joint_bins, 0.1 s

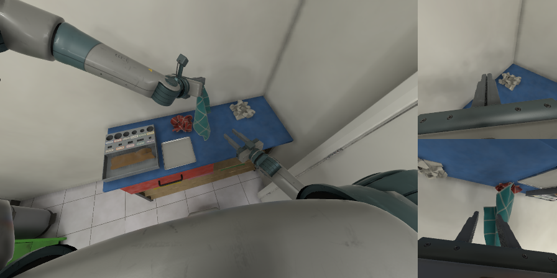R joints -18 32 -17 118 2 -12 23, 521 -215 961, 90 38 -22, -39 92 2, 45. L joints 108 12 -129 115 9 -50 -60, 672 -101 1196, 71 -53 -46, -59 -81 2, 2. Torso joints 899. Base. Head -12 58. Camera 122 -15 1610, 51 -11 -85, -21 -98 0

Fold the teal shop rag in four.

128 127 128 127 127 131 128 91 127 132 128 126 120 141 125 0 128 128 128 128 128 128
